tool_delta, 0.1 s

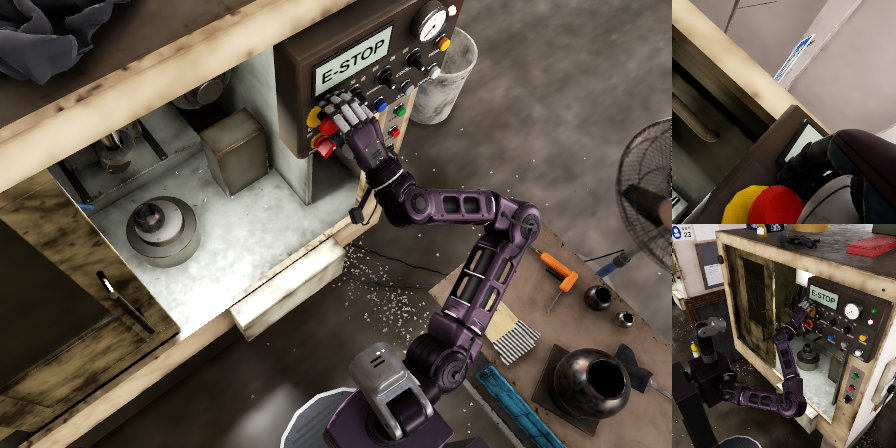R 27 716 534, -66 15 73, -15 -99 6, 60, tips 13 3 105, 18 75 105, 3 75 105, -10 76 102, -24 78 91. Camera 2289, 5 90 43, 100 -6 0

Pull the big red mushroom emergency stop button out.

R500501501500500500501t500499500i500500500m500500500r500500500l500500500
